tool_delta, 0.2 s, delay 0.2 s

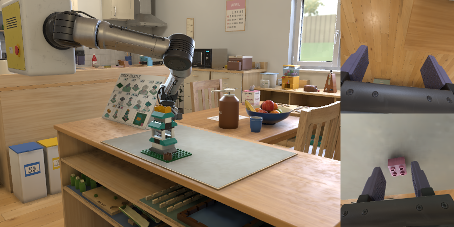R -28 362 1426, -11 99 11, -73 0 -68, 47. L -548 80 1932, 0 100 0, 62 0 -78, 94. Base. Camera 413, 0 20 98, 100 1 0

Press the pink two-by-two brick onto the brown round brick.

R500499525500500500472 L500500500 B500500500
